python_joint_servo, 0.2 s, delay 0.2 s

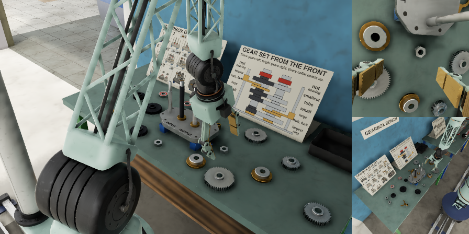R joints -15 34 140 36 -14 73, 612 104 92, 31 -6 -95, 95 -7 32, 121. Torso joints 155. Camera -160 -394 798, 61 57 -55, 69 -73 0
arm.servo_j([-0.257, 0.595, 2.448, 0.623, -0.237, 1.275])
arm.gripper.move(0.121)
torso.move(0.155)

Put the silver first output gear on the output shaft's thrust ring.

arm.servo_j([-0.137, 0.593, 2.435, 0.316, 0.012, 1.298])
